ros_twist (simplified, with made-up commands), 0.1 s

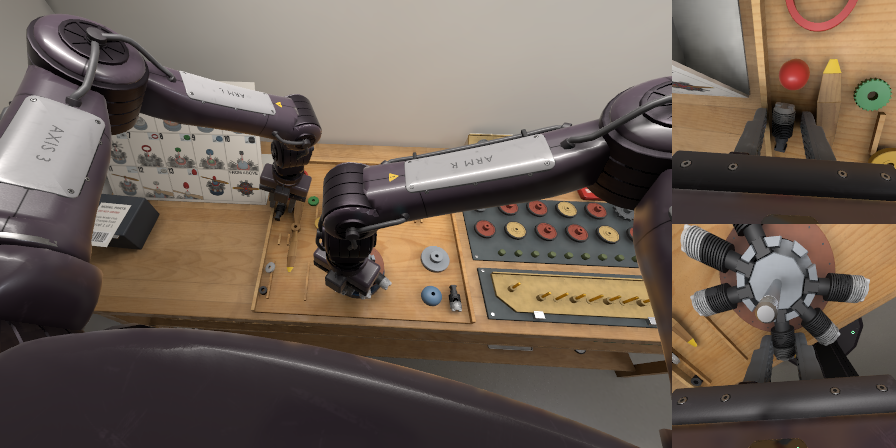R 333 48 79, 0 1 -100, -34 -94 -1, 23. L 526 256 31, -2 25 -97, 5 -97 -26, 37. Base. Head 13 58. Camera 124 17 649, 52 12 -85, 23 -97 0

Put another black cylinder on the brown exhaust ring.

right_twist: {linear: {x: 0.002, y: -0.001, z: -0.003}, angular: {x: 0.00, y: 0.00, z: 0.00}}
right_gripper: {position: 0.038}
left_twist: {linear: {x: -0.004, y: 0.001, z: -0.001}, angular: {x: 0.00, y: 0.00, z: 0.00}}
left_gripper: {position: 0.009}
cmd_vel: {linear: {x: 0.000, y: 0.000}, angular: {z: 0.00}}
head: {pan: 0.00, tilt: 0.00}
